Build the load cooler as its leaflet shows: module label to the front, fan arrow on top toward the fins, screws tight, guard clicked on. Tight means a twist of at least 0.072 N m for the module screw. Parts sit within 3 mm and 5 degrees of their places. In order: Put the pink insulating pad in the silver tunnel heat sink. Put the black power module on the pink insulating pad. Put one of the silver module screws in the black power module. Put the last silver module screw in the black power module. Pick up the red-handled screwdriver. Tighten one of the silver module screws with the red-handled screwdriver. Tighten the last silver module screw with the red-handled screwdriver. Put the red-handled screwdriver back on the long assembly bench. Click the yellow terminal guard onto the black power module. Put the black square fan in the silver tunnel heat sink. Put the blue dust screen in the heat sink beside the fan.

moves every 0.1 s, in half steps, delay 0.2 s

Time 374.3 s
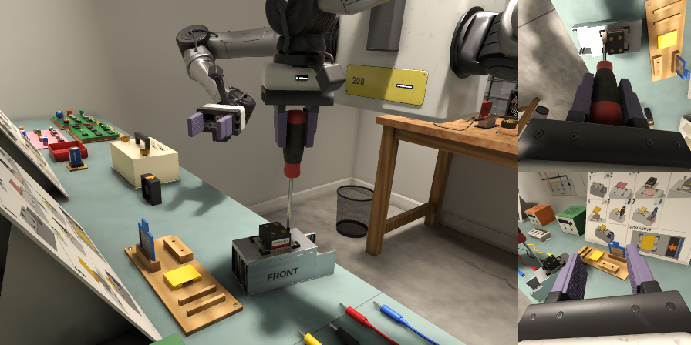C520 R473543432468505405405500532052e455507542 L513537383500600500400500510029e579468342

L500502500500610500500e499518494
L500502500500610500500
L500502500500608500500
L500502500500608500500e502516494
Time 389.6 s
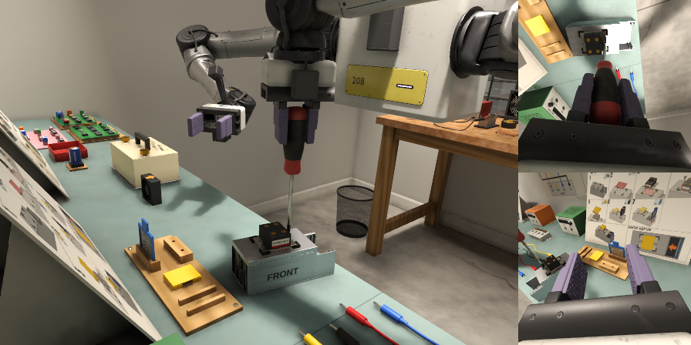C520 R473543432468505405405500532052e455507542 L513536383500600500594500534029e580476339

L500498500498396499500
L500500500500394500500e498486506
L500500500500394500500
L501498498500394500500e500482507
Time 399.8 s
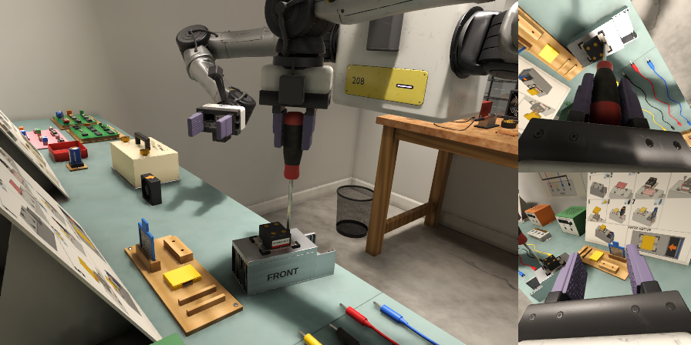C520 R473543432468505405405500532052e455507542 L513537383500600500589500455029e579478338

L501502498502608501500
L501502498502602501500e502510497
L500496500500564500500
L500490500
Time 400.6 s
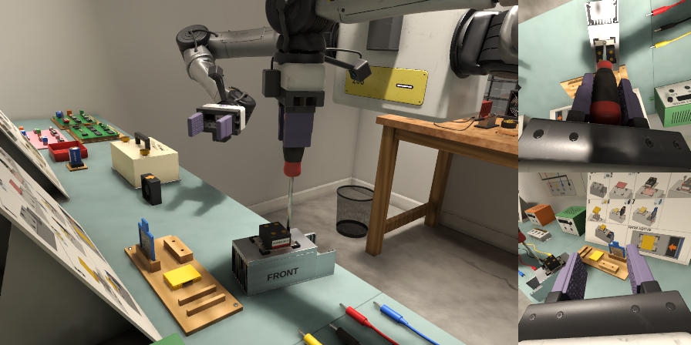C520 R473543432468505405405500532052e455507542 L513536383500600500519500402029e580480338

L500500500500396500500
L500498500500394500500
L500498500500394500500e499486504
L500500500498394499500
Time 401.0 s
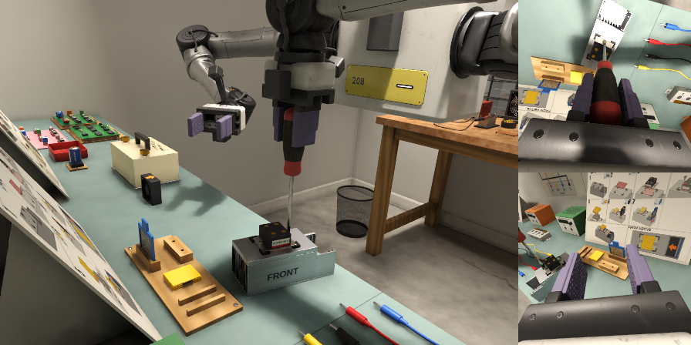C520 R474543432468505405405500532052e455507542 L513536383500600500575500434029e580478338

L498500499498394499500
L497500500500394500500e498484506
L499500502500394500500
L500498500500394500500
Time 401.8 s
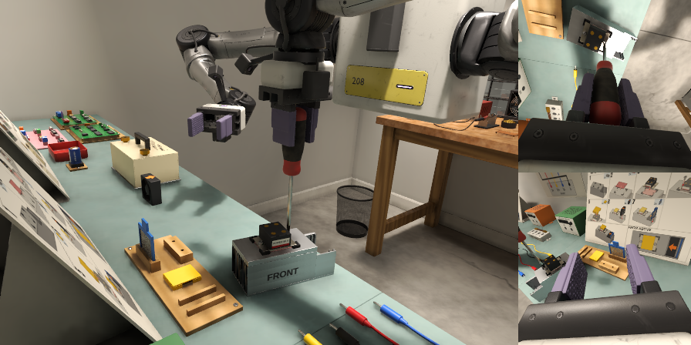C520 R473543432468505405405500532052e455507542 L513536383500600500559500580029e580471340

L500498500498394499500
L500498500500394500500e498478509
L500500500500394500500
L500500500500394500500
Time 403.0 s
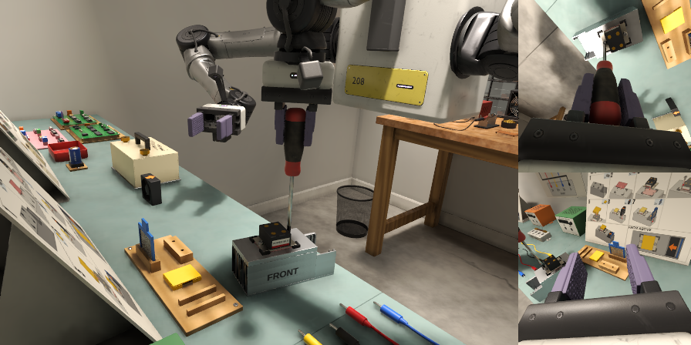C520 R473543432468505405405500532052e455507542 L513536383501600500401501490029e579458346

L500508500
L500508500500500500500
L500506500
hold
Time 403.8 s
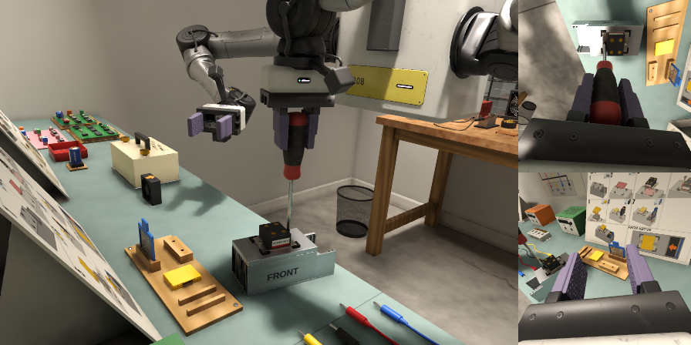C520 R473543432468505405405500532052e455507542 L513537383500600500400500491029e578460346

L500502500500610500500
L500502500500608500500e503522490
L500502500500608500500
L500502500500610500500
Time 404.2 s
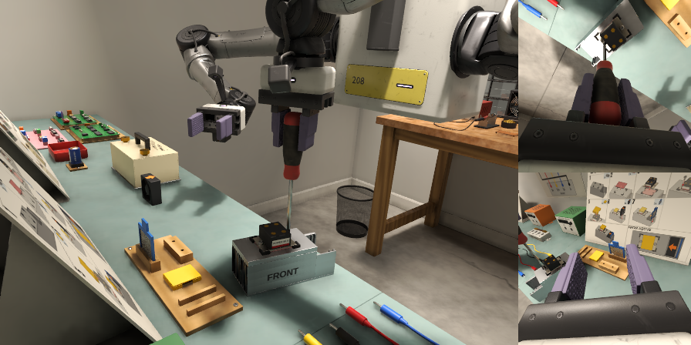C520 R473543432468505405405500532052e455507542 L513538383500600500423500564029e579464343

L500502500500610500500e502520491
L498502499500610500500
L500502500500610500500e500518493
L500502500500608500500
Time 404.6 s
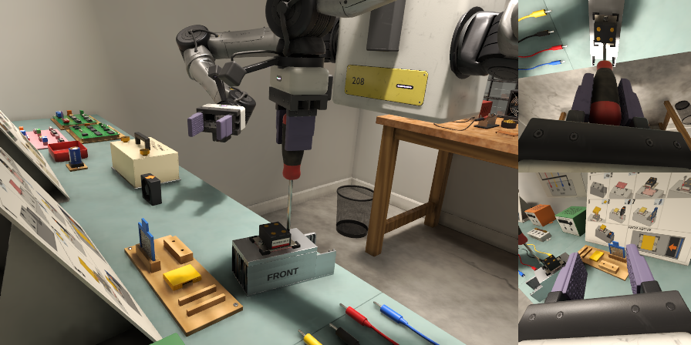C520 R473543432468505405405500532052e455507542 L513538383500600500494500600029e579468341

L500502500500608500500e499516494
L500502500500610500500
L500502500500610500500e502516494
L501502498500610500500
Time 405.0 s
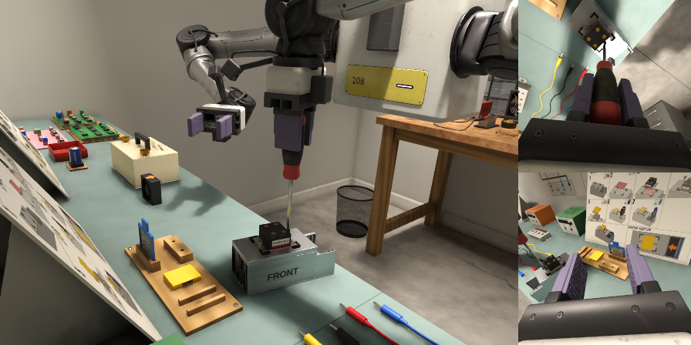C520 R473543432468505405405500532052e455507542 L513538383500600500567500574029e579472340

L501502498500608500500e501514496
L500502500500608500500
L500502500500608500500e501512496
L500502500500610500500
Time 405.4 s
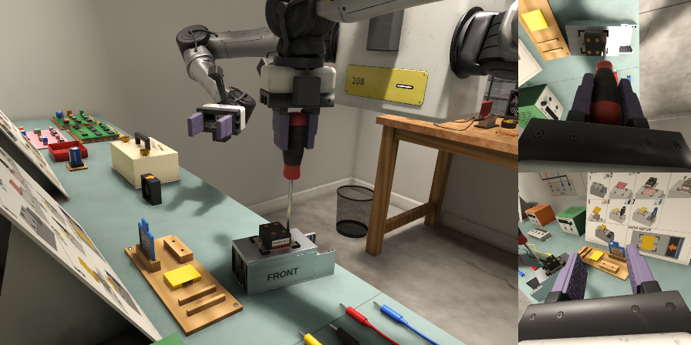C520 R473543432468505405405500532052e455507542 L513538383500600500600500504029e579475339

L500502500500610500500
L500502500500608500500e500512497
L500502500500608500500
L500502500500610500500e504510495
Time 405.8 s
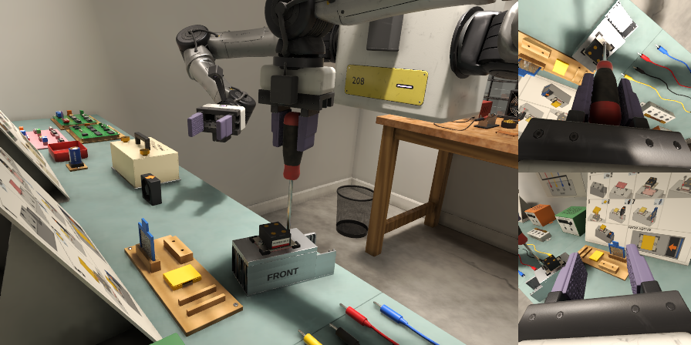C520 R473543432468505405405500532052e455507542 L513538383500600500572500431029e579478338

L500502500500602500500
L500496500500564500500
L500490500
L501488498502488501500
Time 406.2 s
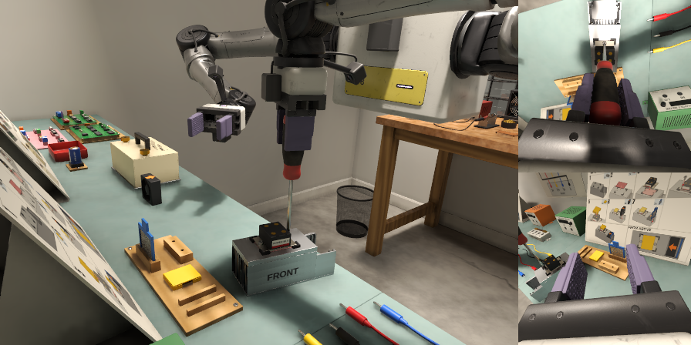C520 R474543432468505405405500532052e455507542 L513537383500600500512500401029e579480338

L501494498500464500500e504486501
L500498500500434500500
L499498502500410500500
L497498500500398500500e500486503
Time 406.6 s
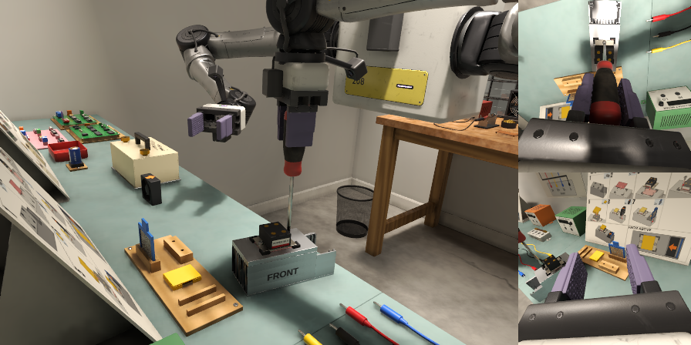C520 R473543432468505405405500532052e455507542 L513536383500600500545500411029e580478338

L498500499500396500500
L500500500500394500500
L500500500500394500500e498484506
L500498500500394500500
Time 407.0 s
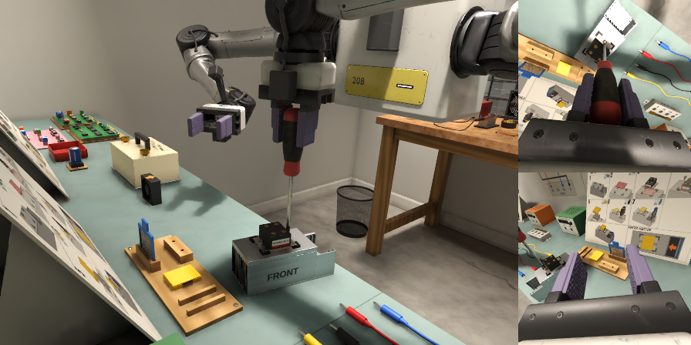C520 R473543432468505405405500532052e455507542 L513536383500600500591500458029e580476339

L500498500498394499500
L500500500498394499500e498484506
L500500500500394500500
L500500500500394500500e501482506
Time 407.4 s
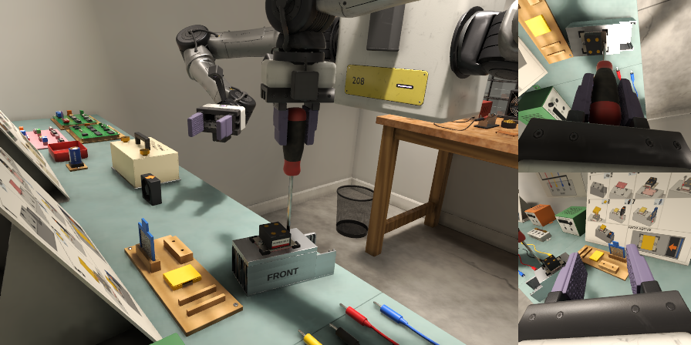C520 R473543432468505405405500532052e455507542 L513536383500600500594500534029e579473340

L501500498500394500500
L498498499500394500500
L500498500500394500500e500480507
L500498500500394500500
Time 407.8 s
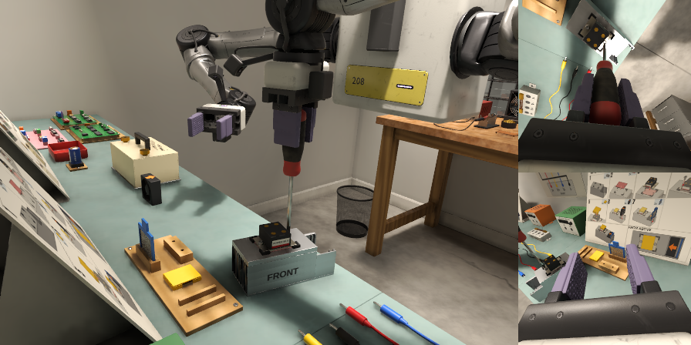C520 R473543432468505405405500532052e455507542 L513536383500600500543500590029e580470341

L500500500500396500500e498478509
L500500500500394500500
L500500500500394500500
L500500500500394500500e499478512
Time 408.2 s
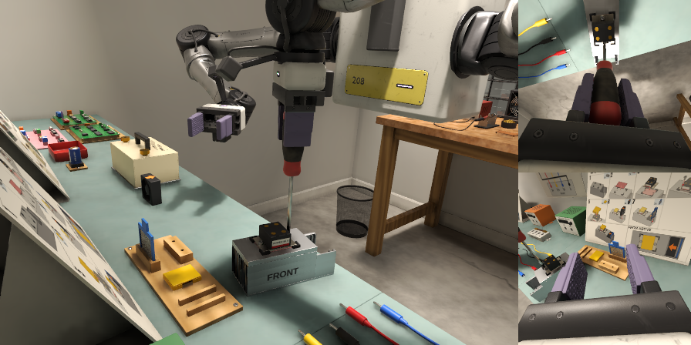C520 R473543432468505405405500532052e455507542 L513536383500600500467500595029e579465343

L500498500500394500500
L500498500498394499500
L500500500500394500500e496474515
L501500498500394500500
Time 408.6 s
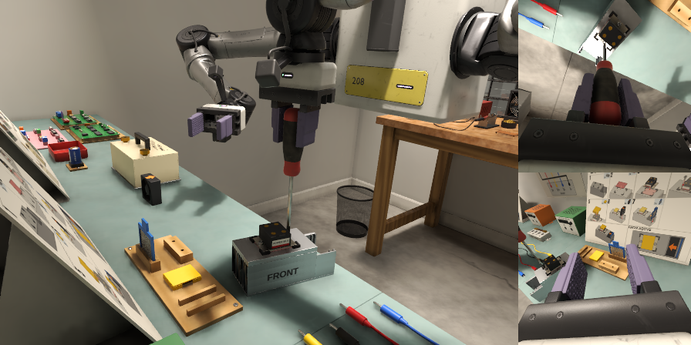C520 R474543432468505405405500532052e455507542 L513536383500600500410500544029e579461345

L500498500500402500500
L500502500500438500500
L500508500
L500510500500496500500
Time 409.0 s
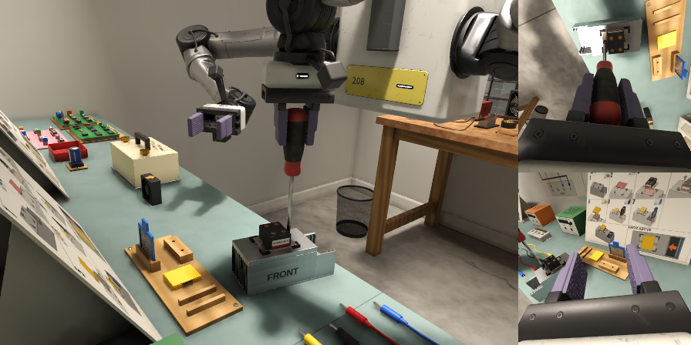C520 R473543432468505405405500532052e455507542 L513536383500600500402500479029e578457347

L500508500
L500504500
hold
hold
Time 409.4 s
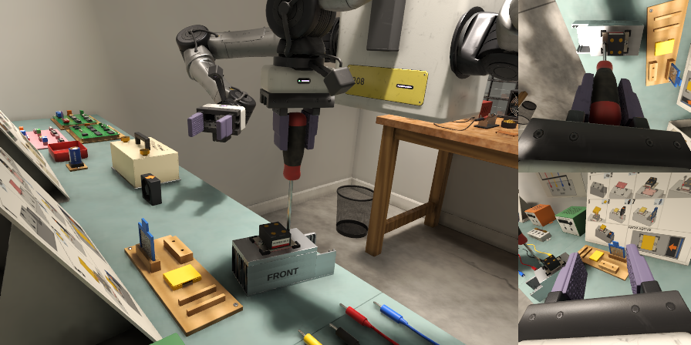C520 R473543431468505405405500532052e455507542 L513538383500600500402500479029e578457347

L500502500500544500500e500506497
L500504500500588500500
L500504500500606500500
L500504500500608500500e502524487
L500504500500608500500
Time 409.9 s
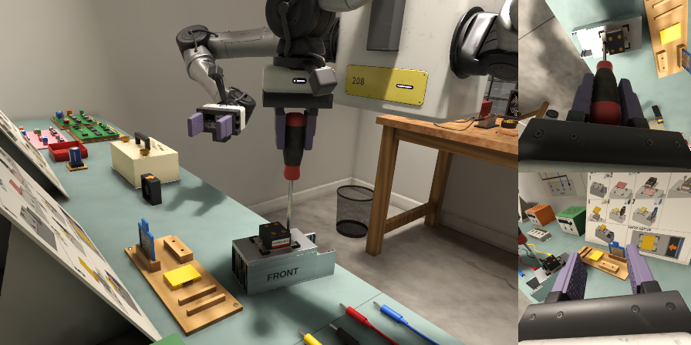C520 R473543432468505405405500532052e455507542 L513538383500600500402500519029e578461345

L500504500500608500500
L501504498500608500500e504520488
L501504498500608500500
L500504500500608500500
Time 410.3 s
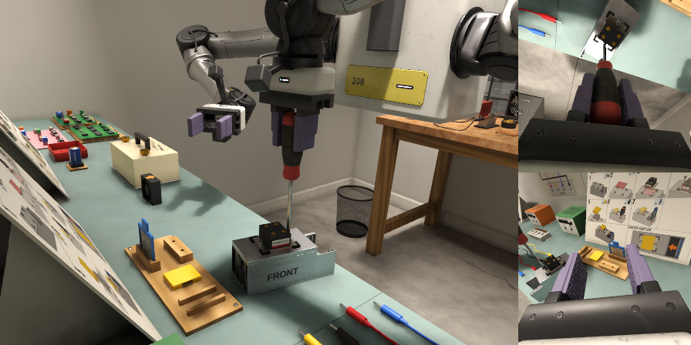C520 R473543432468505405405500532052e455507542 L513538383500600500444500583029e579465343

L500504500500608500500e500520493
L500506500500608500500
L500506500500610500500e500518493
L500506500500610500500
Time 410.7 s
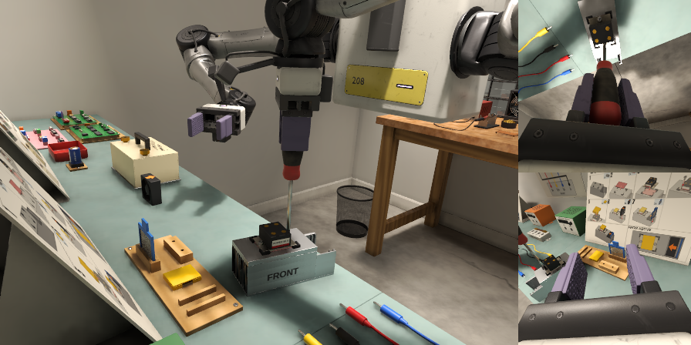C520 R473543431468505405405500532052e455507542 L513538383500600500518500598029e579469341

L500506500500608500500e499516494
L500506500500608500500
L501506498502608501500
L501506498502608501500e501516496
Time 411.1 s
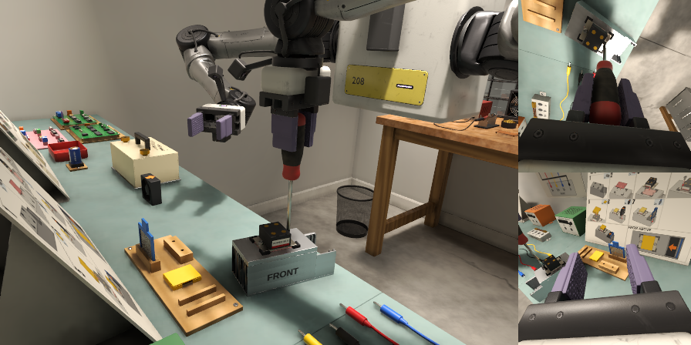C520 R473543431468505405405500532052e455507542 L513538383501600500588499548029e579472340

L502506501499602502500
L502506501499566502500
hold
L500506500500506500500
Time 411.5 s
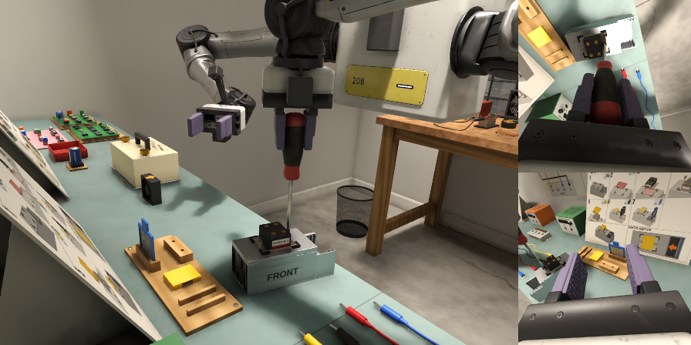C520 R473543431468505405405500532052e455507542 L513538383500600500599500487029e579475339

hold
L500506500
L500506500500496500500
L500502500500490500500
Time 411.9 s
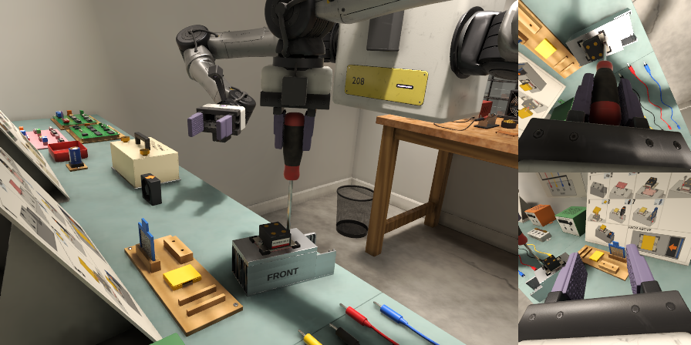C520 R473543431468505405405500532052e455507542 L513538383500600500598500482029e579475339

L500484500
L498464503499494502500
L490458507499488502500
L483466512500480500500
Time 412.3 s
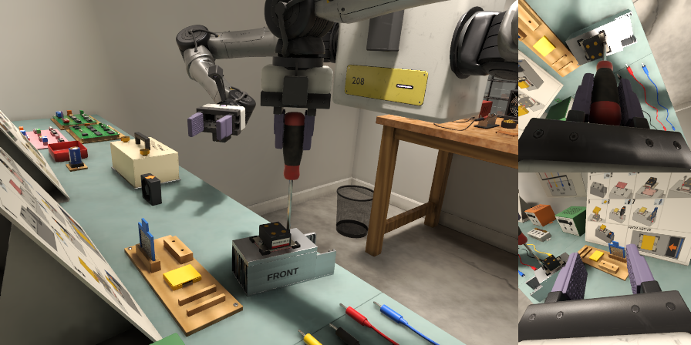C520 R473543432468505405405500532052e455507542 L513536383500600500599500487029e580474339

L476480519500474500500e477480518
L469490524500468500500e469482522
L466498525500464500500e463490522
L467504528502462501500e463494522
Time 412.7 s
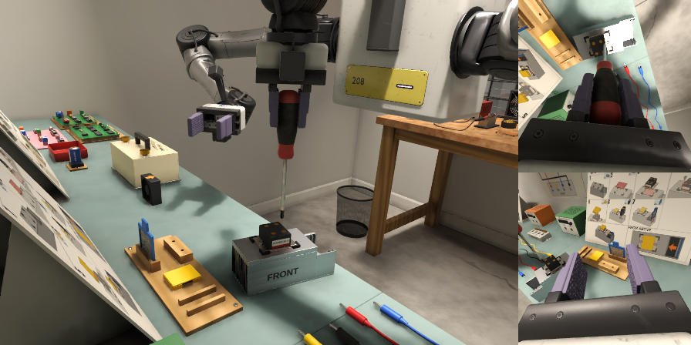C520 R473543432468505405405500532052e455507542 L509530387500600500600500503029e575470343

L467508528502462501500e465494524
L467508528500464500500
L466508525500464500500
L466508525499464502500
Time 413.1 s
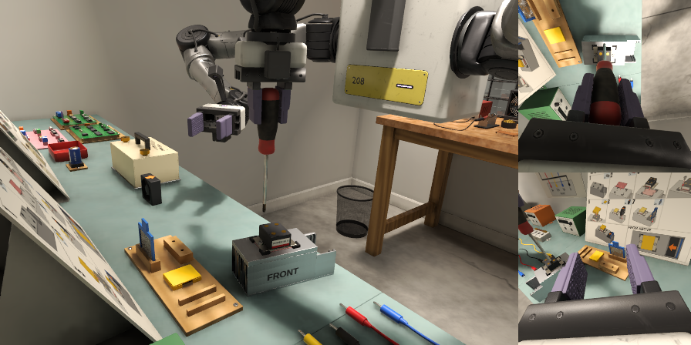C520 R474543432468505405405500532052e455507542 L501531392500600500595500530029e567468348

L468508526499462502500
L467508528500462500500
L467508528502464501500
L467506528502464501500e467494530
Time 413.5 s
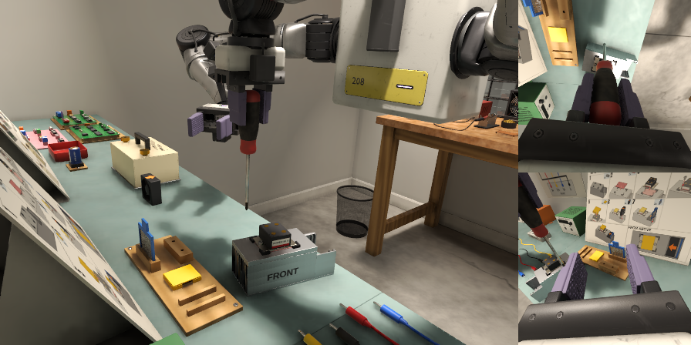C520 R474543432468505405405500532052e455507542 L494532398500600500583501555029e559469353

L468506526500464500500
L466508525499462502500
L465510526499462502500
R502500497 L467508528500464500500
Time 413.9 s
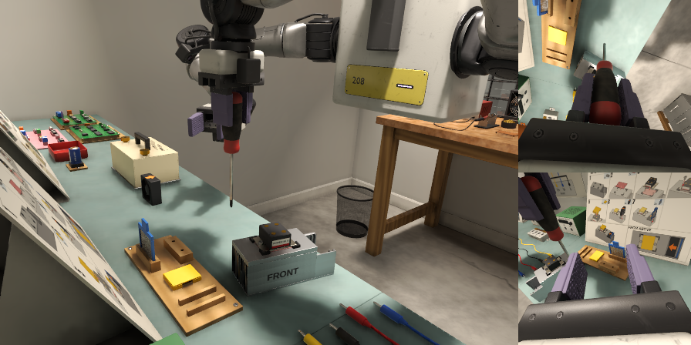C520 R473543431468505405405500532052e455507542 L487534403500600500566500575029e552468360

R512500481 L468506526500466500500
R524500465 L472506521500468500500
R529498452 L477506518499474502500e481498526
R527500448 L483504512499482502500e487496520
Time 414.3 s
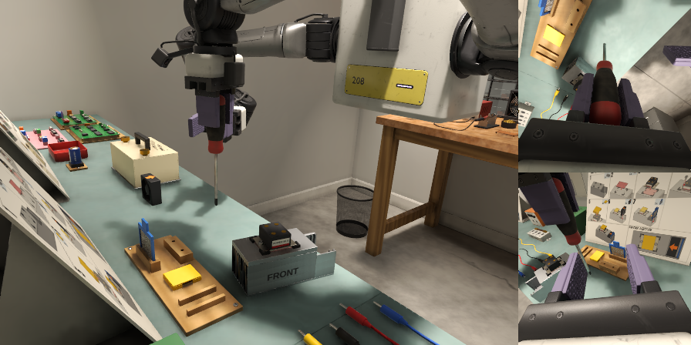C520 R475543429468505405405500532052e453508537 L480536409499600499543501590029e546469366

R515500451 L490500507502490501500e496496509
R501500456 Le499500502
R491500458 L500500500
R486500459e496494465
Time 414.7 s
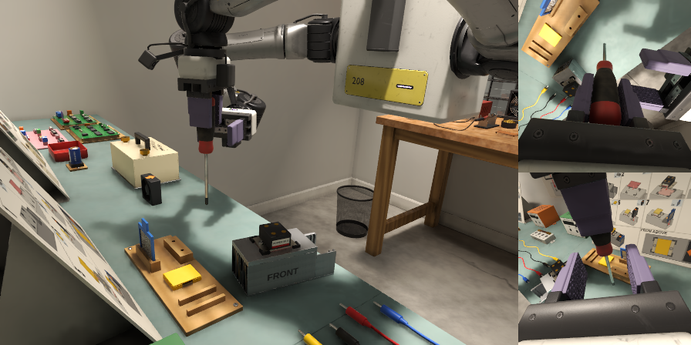C520 R480543419468505405405500532052e452509524 L477536411499600500532501595029e544469369

R486500462e498494466
R488500466e498492469
R493500480e500496480
Re500498493
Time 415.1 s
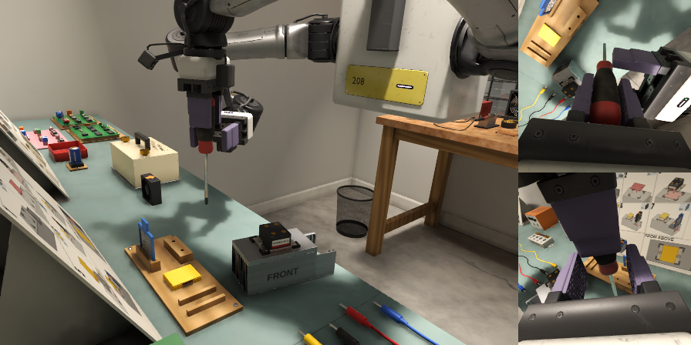C520 R477543410468505405405500532052e451508517 L477536411499600500532501595029e544469369

hold
R500500500500500500492
hold
R500500500
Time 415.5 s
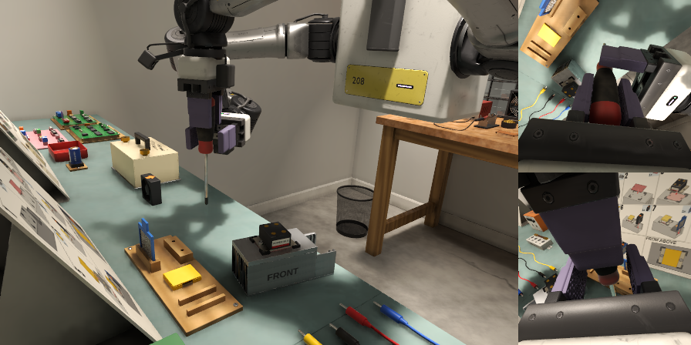C520 R476543408468505405405500532052e451508516 L477537411499600500532501595029e544469369

R500500500500500500492
R500500500500500500492
R500500500500500500492
R500500500500500500492
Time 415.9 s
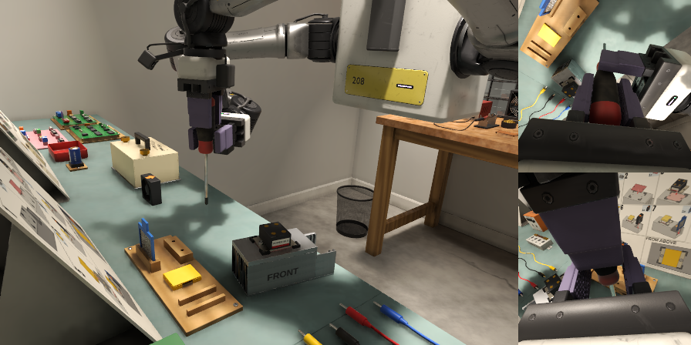C520 R476543408468505405405500532036e451508516 L477537411499600500532501595029e544469369

R502500501500500500492
hold
R500500500500500500492
hold
